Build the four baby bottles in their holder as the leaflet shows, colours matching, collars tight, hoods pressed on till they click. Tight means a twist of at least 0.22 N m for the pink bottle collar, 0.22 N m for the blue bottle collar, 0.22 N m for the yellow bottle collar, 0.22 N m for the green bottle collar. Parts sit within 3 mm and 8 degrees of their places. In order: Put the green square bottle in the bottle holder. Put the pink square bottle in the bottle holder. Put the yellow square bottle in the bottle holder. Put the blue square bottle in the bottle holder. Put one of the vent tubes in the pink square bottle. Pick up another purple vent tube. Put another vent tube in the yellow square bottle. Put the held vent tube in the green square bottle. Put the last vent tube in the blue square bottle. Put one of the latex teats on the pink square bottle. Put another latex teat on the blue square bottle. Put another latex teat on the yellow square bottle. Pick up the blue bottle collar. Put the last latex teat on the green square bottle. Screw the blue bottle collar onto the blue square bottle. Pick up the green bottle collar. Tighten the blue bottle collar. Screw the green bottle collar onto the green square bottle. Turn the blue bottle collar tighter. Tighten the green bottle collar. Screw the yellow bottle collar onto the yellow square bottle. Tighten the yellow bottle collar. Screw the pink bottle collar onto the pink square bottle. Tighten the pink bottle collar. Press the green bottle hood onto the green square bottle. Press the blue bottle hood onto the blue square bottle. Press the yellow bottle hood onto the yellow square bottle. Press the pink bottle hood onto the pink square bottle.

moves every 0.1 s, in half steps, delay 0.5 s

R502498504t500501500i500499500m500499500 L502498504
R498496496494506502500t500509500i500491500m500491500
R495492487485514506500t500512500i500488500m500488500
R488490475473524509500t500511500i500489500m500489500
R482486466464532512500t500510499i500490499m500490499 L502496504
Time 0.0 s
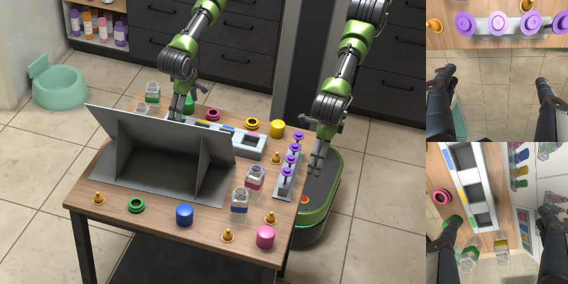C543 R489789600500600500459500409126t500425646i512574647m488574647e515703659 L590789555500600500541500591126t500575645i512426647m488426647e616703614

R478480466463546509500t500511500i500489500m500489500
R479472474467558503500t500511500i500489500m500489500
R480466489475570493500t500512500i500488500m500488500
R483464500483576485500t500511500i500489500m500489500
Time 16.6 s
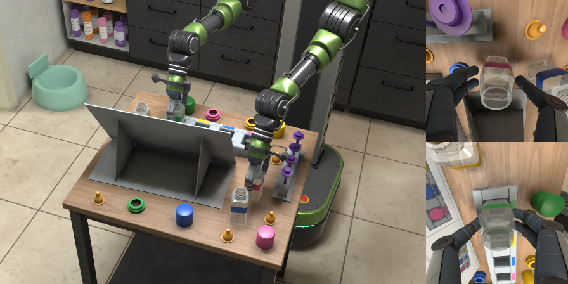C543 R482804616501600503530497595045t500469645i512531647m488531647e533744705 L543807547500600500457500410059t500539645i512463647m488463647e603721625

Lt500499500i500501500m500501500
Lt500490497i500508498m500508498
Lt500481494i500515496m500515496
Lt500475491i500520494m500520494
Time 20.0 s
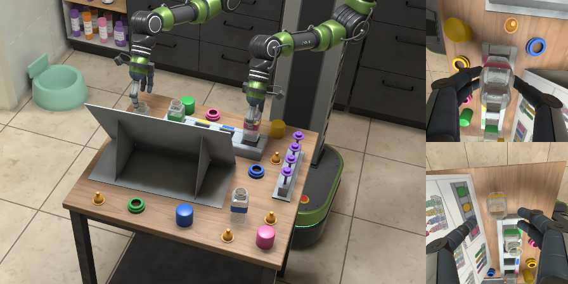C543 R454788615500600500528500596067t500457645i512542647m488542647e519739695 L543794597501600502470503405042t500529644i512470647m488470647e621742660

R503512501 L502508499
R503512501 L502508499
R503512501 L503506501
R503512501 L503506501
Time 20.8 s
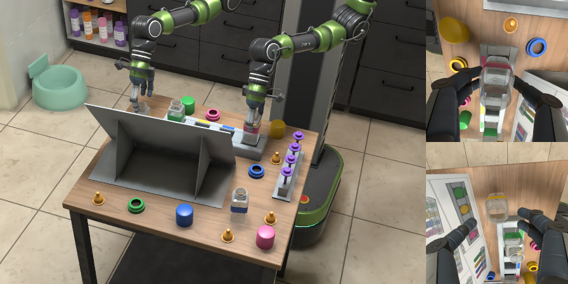C543 R454793615500600500528500596067t500457645i512542647m488542647e519740695 L543796597501600502470502405042t500529644i512470647m488470647e621742660

R503512501 L503508501
R503512501 L503508501
R503512501 L503508501
R503514501 L503506501
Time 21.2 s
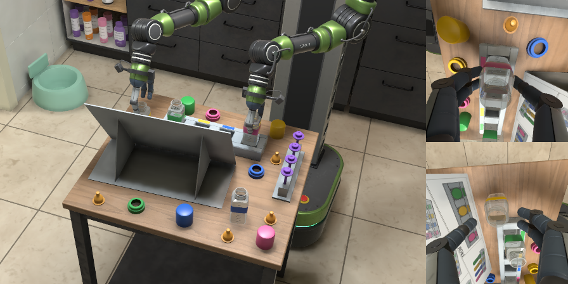C543 R454795615500600500528500596067t500457645i512542647m488542647e519740695 L543798597501600502470502405042t500529644i512470647m488470647e621742660

R503512501 L503506501
R501512502 L501508502
R501512502 L501508502
R503512501 L501508502
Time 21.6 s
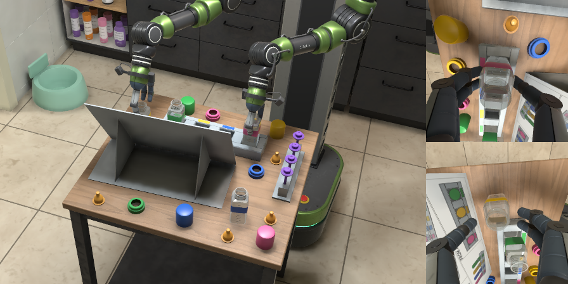C543 R454798615500600500528500596067t500457645i512542647m488542647e519740695 L543800597501600502470502405042t500529644i512470647m488470647e621742660

R503512501 L503508501
R503512501 L503506501
R503512501 L503506501
R503512501 L503508501
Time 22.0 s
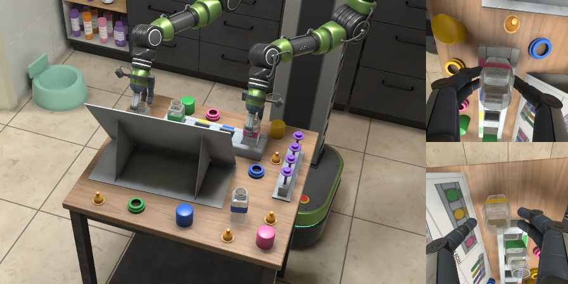C543 R454800615500600500528500596067t500457645i512542647m488542647e519740695 L543801597501600502470502405042t500529644i512470647m488470647e621742660

R503512501 L503508501
R503512501 L503508501
R503512501 L503508501
R503508501
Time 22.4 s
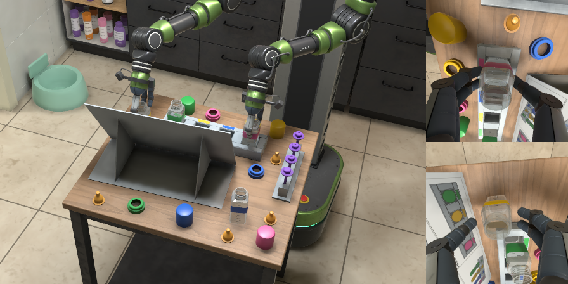C543 R454803615500600500528500596067t500457645i512542647m488542647e519739695 L543803597501600502470502405042t500529644i512470647m488470647e621742660

hold
hold
hold
hold
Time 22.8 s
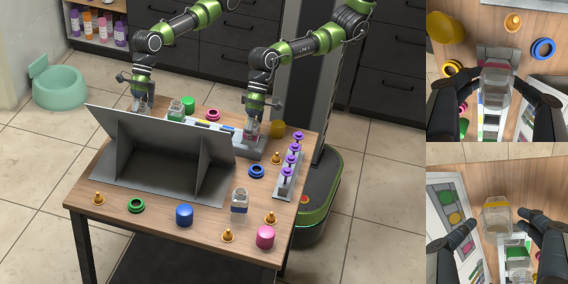C543 R454805615500600500528500596067t500457645i512542647m488542647e519739695 L543804597501600502470502405042t500529644i512470647m488470647e621742660

hold
R500500500
hold
hold
R502498499
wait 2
R503498501t500505500i500495500m500495500 Lt500485496i500514496m500514496
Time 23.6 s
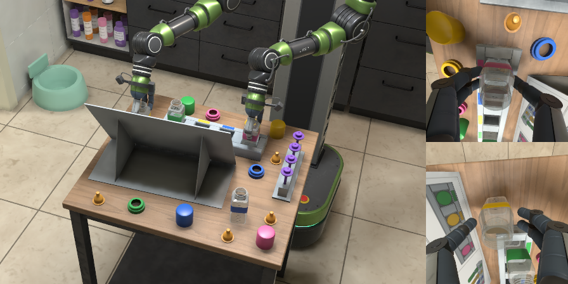C543 R454807615500600500528500596067t500457645i512542647m488542647e519739694 L543804597501600502470502405042t500529644i512470647m488470647e620742660

Lt500497499i500504499m500504499
Rt500505500i500495500m500495500 Lt500501500i500499500m500499500
Rt500505500i500495500m500495500 Lt500502500i500498500m500498500
Rt500505500i500495500m500495500 Lt500503500i500497500m500497500
Rt500505500i500495500m500495500 Lt500505500i500495500m500495500
Rt500505500i500495500m500495500 Lt500512501i500490500m500490500
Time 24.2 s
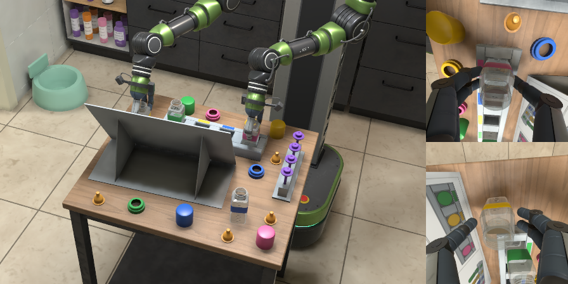C543 R454807615500600500528500596063t500459645i512540647m488540647e518739694 L543804597501600502470502405043t500529644i512470647m488470647e620742660

Rt500504500i500495500m500495500 Lt500510501
Rt500504500i500495500m500495500 Lm500494500
Rt500501500i500499500m500499500 Lt500502500
Rt500511497i500492498m500492498
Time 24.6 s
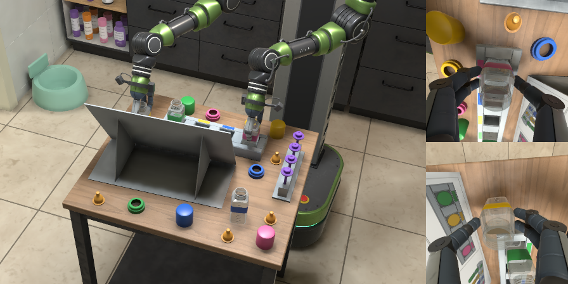C543 R454807615500600500528500596052t500465645i512534647m488534647e518739694 L543805597501600502470502405049t500533644i512467647m488467647e620742660

Rt500520494i500485496m500485496
R503490501t500525492i500481495m500481495 L503490501
R503470501500498500500i500481495m500481495 L503462501
R503442501i500480494m500480494 L504426500
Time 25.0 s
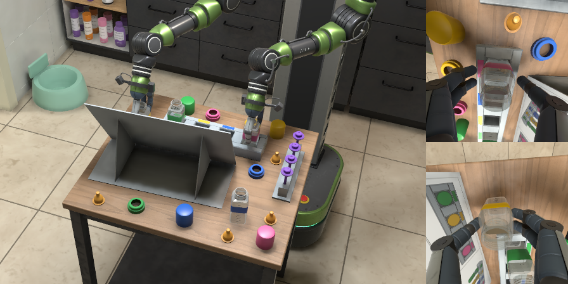C543 R454807615500600500528500596045t500468645i512530647m488530647e518739694 L543805597501600502470502405068t500543645i512459647m488458647e621742660

R503410501 L509388494
R503388501 L521366483500496500500
R503374501500498500500 L544368460498488501500
R503370501 L569386437498478501500
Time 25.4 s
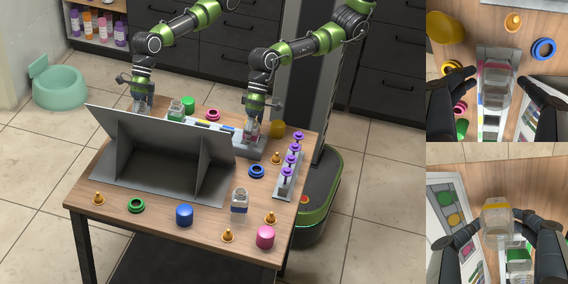C543 R454806615500600500528500596042t500471644i512530646m488530646e518739694 L543804597501600502470502405068t500543645i512458647m488458647e621742660

R503376501 L593418415500470500500
R503388501502498499500 L605446401500466500500
R503410501 L609474397500466500500
R503434501 L600496405497470499500
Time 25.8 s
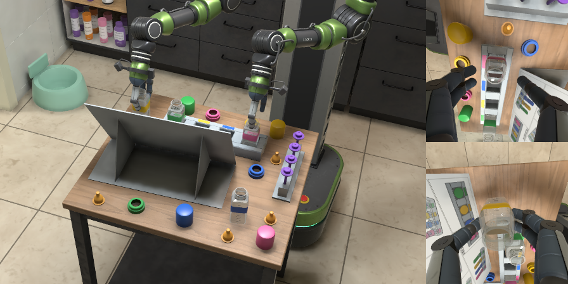C543 R454791615500600500527500596042t500471644i512530646m488530646e519739695 L545785595500600501471501404068t500543645i512458647m488458647e621742659

R501462502 L576518428497476499500
L550530454497484499500
R501494502 L526524479
L512514493
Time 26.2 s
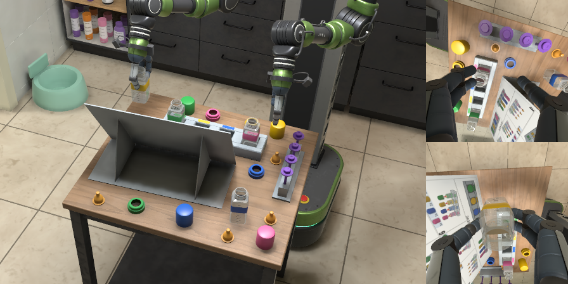C543 R454770615500600500526500597042t500471644i512530646m488530646e517738693 L560772580499600501488501401068t500543645i512458647m488458647e622741655

hold
hold
hold
B500501499
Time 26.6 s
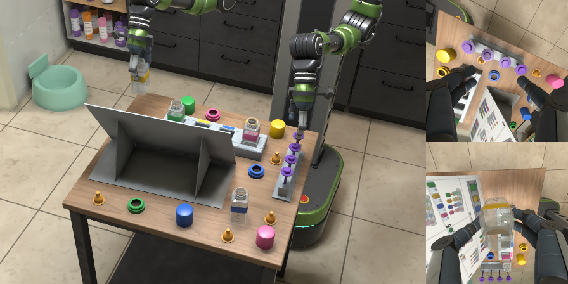C543 R454764615500600500525500597042t500471644i512530646m488530646e515737691 L572774568499600500501500400068t500543645i512458647m488458647e624741651

B500505496
B499513491
B498521484
B498529478
B498537473
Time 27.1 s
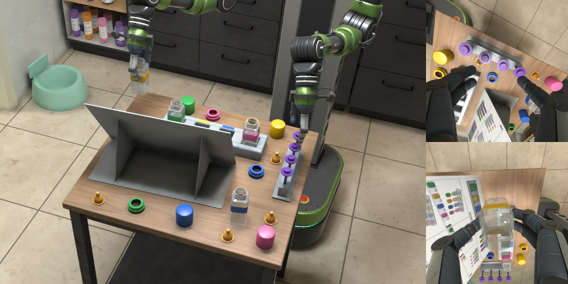C543 R454764615500600500525500597042t500471644i512530646m488530646e515737691 L573776567500600500502500400068t500543645i512458647m488458647e625741651

B498544468
B498550463
B498555459
B498560455
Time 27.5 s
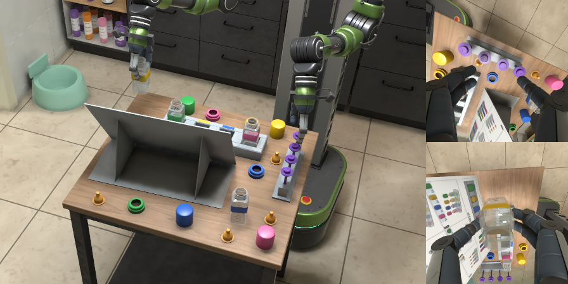C543 R455764617501600500528499596042t500471644i512530646m488530646e519737691 L573776567500600500499500400068t500543645i512458647m488458647e628741649

B498564452
B498567450
B498570448
B497571447
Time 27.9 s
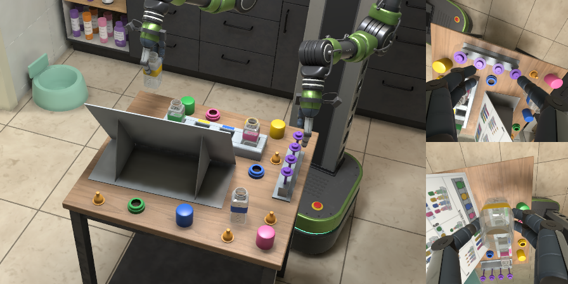C543 R465764624500600500537500593042t500471644i512530646m488530646e534737692 L577776563500600500490500401068t500543645i512458647m488458647e639741640

B497572446
B498571447
B498570448
B498567450
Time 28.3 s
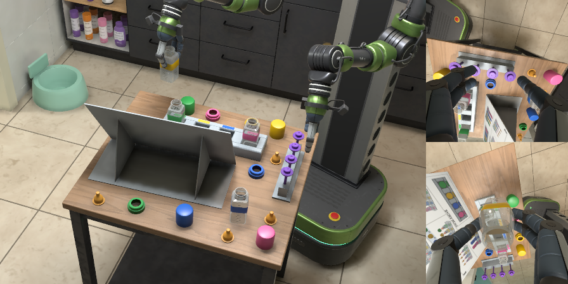C543 R478764634500600500550500587042t500471644i512530646m488530646e556737691 L580776557500600500476500403068t500543645i512458647m488458647e652741624

B498563452
B498559456
B498554460
B498549464
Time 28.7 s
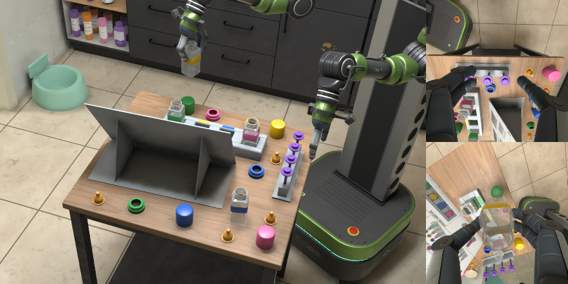C543 R495764642500600500563500578042t500471644i512530646m488530646e581737686 L584775550500600500460500408068t500543645i512458647m488458647e665741604

B498542468
B498535473
B498527479
B498520485
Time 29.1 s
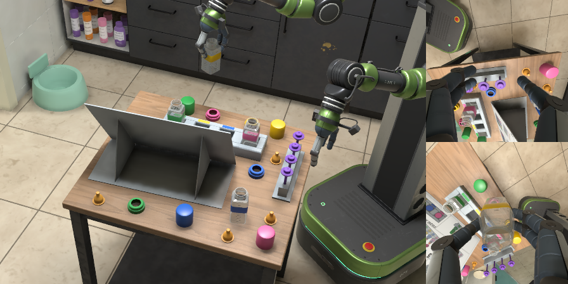C543 R511764646500600500573500568042t500471644i512530646m488530646e603737678 L586776542500600500448500415068t500543645i512458647m488458647e674741585

B499512491
B501505496
B504506496
B509513491
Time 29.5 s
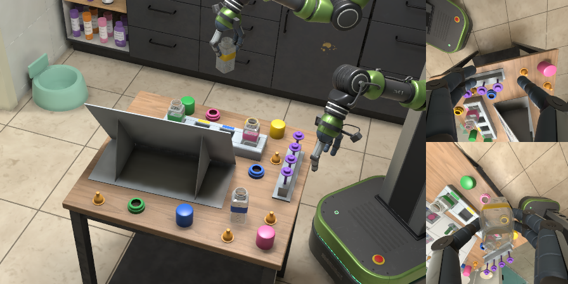C543 R522764648500600500580500560042t500471644i512530646m488530646e616737671 L586776537500600500440500420068t500543645i512458647m488458647e678741572

B515522483
B521530477
B527538472
B532544467
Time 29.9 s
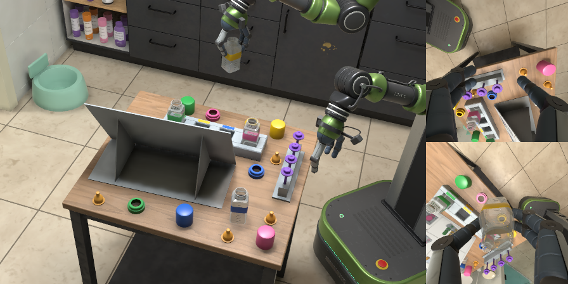C543 R526764649500600500582500558042t500471644i512530646m488530646e621737668 L586776536500600500437500422068t500543645i512458647m488458647e679741567

B535548463
B537551460
B539554458
B540555457
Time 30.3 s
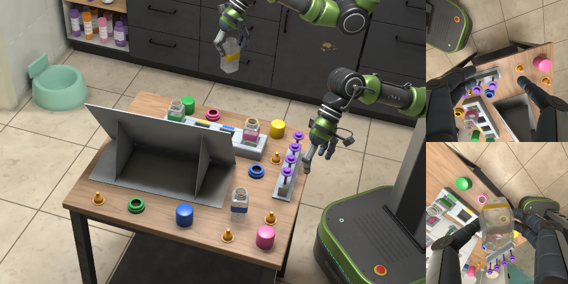C543 R525764648501600500584500554042t500471644i512530646m488530646e621737661 L580775532500600500434499425068t500543645i512458647m488458647e675741558

B540554457
B539553458
B537551461
B534546464
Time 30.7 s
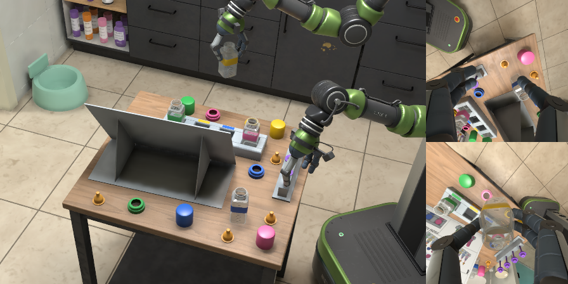C543 R522764641500600500589500545042t500471644i512530646m488530646e619737645 L565776520500600500426500433068t500543645i512458647m488458647e662741537

B529540469
B524534474
B519528479
B514520485
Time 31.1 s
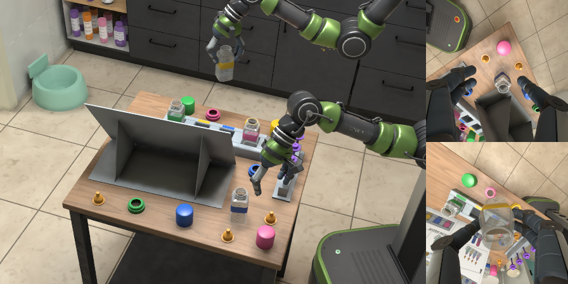C543 R520764635500600500594500533042t500471644i512530646m488530646e616737627 L546776510500600500418500443068t500543645i512458647m488458647e645741514

B507511491
hold
hold
hold
